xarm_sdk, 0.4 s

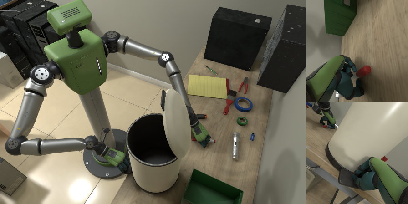R 586 -152 921, 34 15 -93, 85 37 37, 0, tips 15 47 122, 22 52 126, 5 50 125, -12 51 122, -28 53 110. L 780 280 880, 29 46 -84, -85 52 -1, 13, tips 17 -26 106, 18 -65 108, 6 -44 75, -10 -40 67, -22 -39 60. Camera 1016 -365 1966, -47 45 -76, 70 72 -1
right.set_servo_cartesian([585.8, -152.4, 920.7, 158.2, 0.0, 113.8])
right.set_gripper_position(0)
right.move_thumb(14.8, 47.3, 121.8)
right.move_index(22.4, 52.4, 126.0)
right.move_middle(4.8, 50.4, 125.1)
right.move_ring(-12.3, 50.9, 121.8)
right.move_little(-27.8, 53.4, 109.6)
left.set_servo_cartesian([780.0, 280.2, 880.4, -179.4, 32.7, -121.1])
left.set_gripper_position(116)
left.move_thumb(17.2, -26.3, 106.4)
left.move_index(17.8, -65.2, 107.8)
left.move_middle(6.1, -43.5, 74.7)
left.move_ring(-9.7, -40.1, 66.5)
left.move_little(-21.6, -38.5, 59.9)

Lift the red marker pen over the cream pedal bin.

right.set_servo_cartesian([585.7, -152.4, 947.5, 158.3, 0.0, 113.9])
right.move_thumb(16.7, 52.7, 120.1)
right.move_index(19.8, 43.6, 123.1)
right.move_middle(4.9, 45.8, 122.7)
right.move_ring(-12.3, 50.4, 121.8)
right.move_little(-27.7, 53.4, 109.6)
left.set_servo_cartesian([780.1, 280.1, 880.2, -179.4, 32.7, -121.1])
left.set_gripper_position(46)
left.move_thumb(17.1, -31.0, 106.5)
left.move_index(17.8, -57.5, 107.9)
left.move_middle(6.1, -43.5, 74.8)
left.move_ring(-9.7, -40.2, 66.7)
left.move_little(-21.5, -38.5, 59.9)
